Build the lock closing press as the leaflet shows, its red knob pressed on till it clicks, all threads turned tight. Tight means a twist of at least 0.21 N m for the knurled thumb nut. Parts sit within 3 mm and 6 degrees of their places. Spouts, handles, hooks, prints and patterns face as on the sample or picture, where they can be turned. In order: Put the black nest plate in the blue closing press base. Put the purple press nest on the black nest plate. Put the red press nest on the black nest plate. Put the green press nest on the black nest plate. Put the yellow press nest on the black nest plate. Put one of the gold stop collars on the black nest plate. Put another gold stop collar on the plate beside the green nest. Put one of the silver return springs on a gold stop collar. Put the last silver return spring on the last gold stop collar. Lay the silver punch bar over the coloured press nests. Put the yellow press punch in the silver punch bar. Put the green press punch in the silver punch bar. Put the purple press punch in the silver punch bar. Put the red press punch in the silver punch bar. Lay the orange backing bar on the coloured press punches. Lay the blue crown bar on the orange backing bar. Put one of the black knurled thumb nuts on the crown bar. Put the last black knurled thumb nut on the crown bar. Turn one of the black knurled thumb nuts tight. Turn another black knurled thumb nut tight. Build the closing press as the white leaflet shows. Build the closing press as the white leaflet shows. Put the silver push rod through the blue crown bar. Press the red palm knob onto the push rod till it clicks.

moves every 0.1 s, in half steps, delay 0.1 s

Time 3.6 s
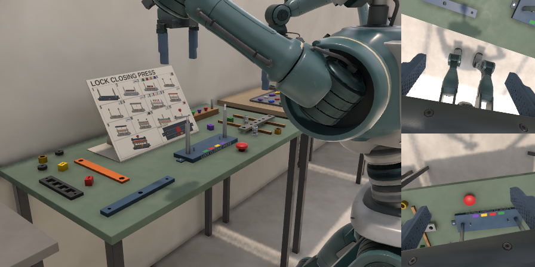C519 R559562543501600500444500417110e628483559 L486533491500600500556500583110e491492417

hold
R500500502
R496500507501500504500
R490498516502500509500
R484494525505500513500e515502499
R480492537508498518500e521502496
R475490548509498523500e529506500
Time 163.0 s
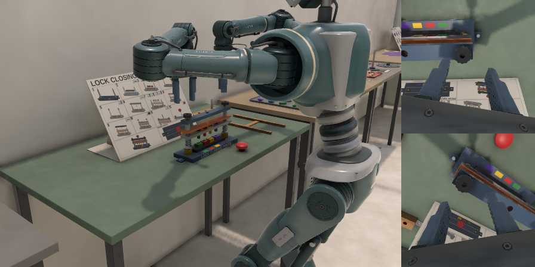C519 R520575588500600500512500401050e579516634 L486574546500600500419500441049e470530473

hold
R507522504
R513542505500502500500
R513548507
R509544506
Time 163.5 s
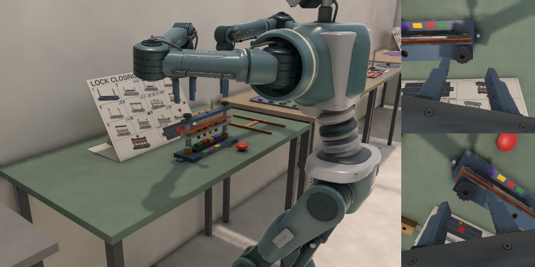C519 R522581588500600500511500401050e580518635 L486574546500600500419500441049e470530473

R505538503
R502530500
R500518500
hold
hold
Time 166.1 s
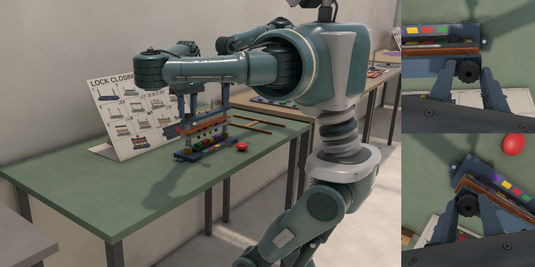C519 R523589589501600500511500401029e580523636 L488588548500600500419500442030e470536475

hold
hold
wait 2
R500500500500546500500
R500500500500592500500e500488498
R500500500500608500500
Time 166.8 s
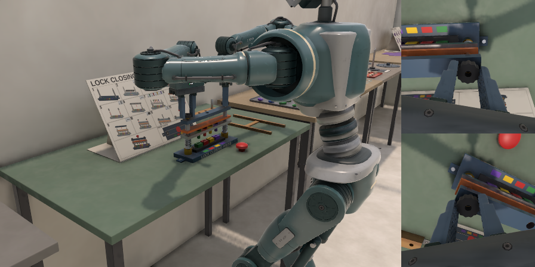C519 R523589589501600500487500401029e580523636 L488588548500600500419500442028e470536475

R500500500500608500500
R500500500500608500500
R500500500500608500500e499484496
R500500500500608500500
R500500500500608500500 L500500500502508500500
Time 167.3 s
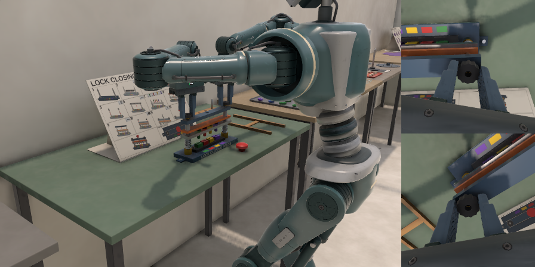C519 R523589589501600500408501461029e580519636 L488588548500600500419500442028e470536475

R500500500500608500500 L500500502500542500500
R500500500500608498500e499488496 L500500502500580500500
R500500500500608498500 L500500502500596500500
R500500500500610500500 L500500500500600500500
R500500500500610500500e499482494 L500500500500600498500e500496498
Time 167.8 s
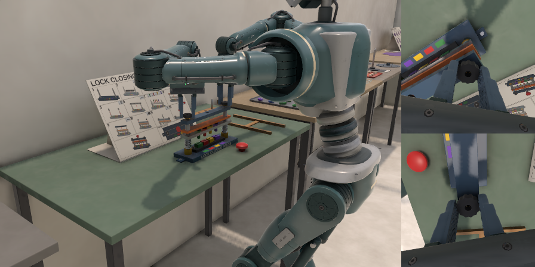C519 R523589589500600500419500559029e580516635 L488588548500600499400500498028e470537475

R500500500500608500500 L500500500500600500500
R500500500500608500500 L500500500500600500500
R500500500500608500500e499482494 L500500502500600498500
R500500500498608500500 L500500502500600500500
R500500498498608500500 L500500500500600500500
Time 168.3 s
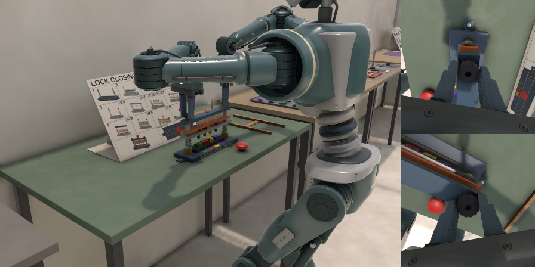C519 R523589589500600501510499599029e580512633 L488588548500600500441500581028e470537474

R500500498500608500500 L500500500498600500500
R500500498500608500500e498478489 L500500500498600500500e500494502
R500500498498608500500 L500500500500600500500
R500500498498608500500 L500500502498600500500
R500500498500610500500 L500500502498600500500
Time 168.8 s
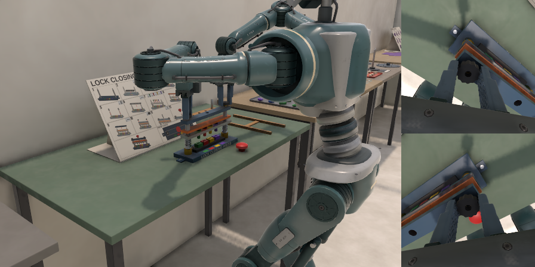C519 R523589589501600501591499542029e579507631 L488588548499600500532500595028e470536474

R500500498500610500500e497474485 L500500502500600500500
R500502498500608500500 L500500500500600500500
R498502498500600500500 L500500500500600500500
R498500498500562500500 L500500502500600500500
L500500502500594500500e500494502
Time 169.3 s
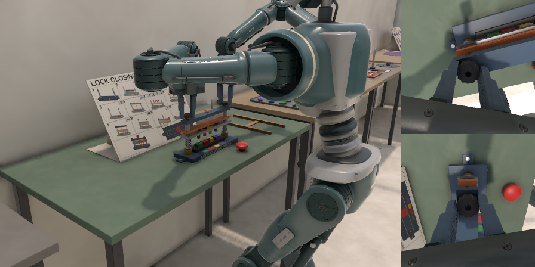C519 R523589589501600501586500449029e579501627 L488588548500600500596500528028e470537474

L500500502500558500500
R498500498500500502500 L500500502500520500500
hold
hold
R498500498500498500510 L500500502500498500510
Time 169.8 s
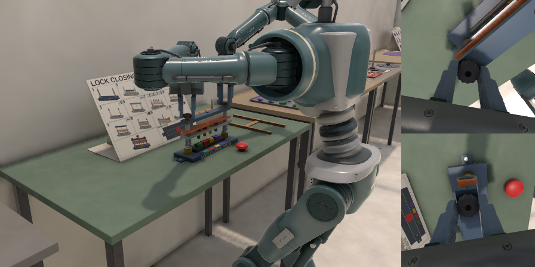C519 R523589589501600501584500445029e579500626 L488588548500600500600500492028e470536474

R498500498500498500508 L500500502500498500509
L500500500
R500500500500500502500
R500500500500494502500 L500500500500492500500
R500500500500458500500 L500500500500456500500
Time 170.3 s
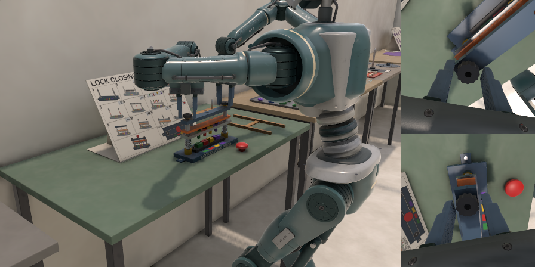C519 R523589589500600501584500446037e578500626 L488588548500600500600500494037e470536474

R500500500500420500500 L500500500500416500500
R500500502500406500500 L500500500500398500500
R502500500500402500500e502516511 L500500500500394500500
R500502500500402500500 L500500500500394500500
R500500500500402500500 L500500500500394500500
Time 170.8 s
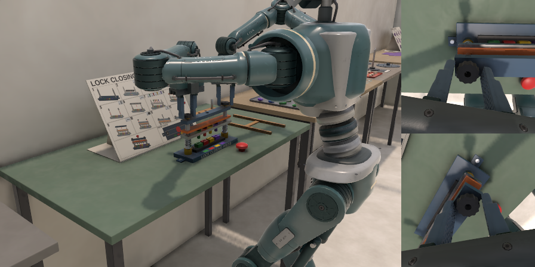C519 R523589589500600501598499521037e579505629 L488588548500600500572500570037e470537475

R500500502500402500500 L500500500500394500500e500494502
R500500500500402500500 L500500500500394500500
R500500500500402500500 L500500500500394500500
R500500502500402500500e501510506 L500500500500394500500
R500500500500402500500 L500500500500394500500
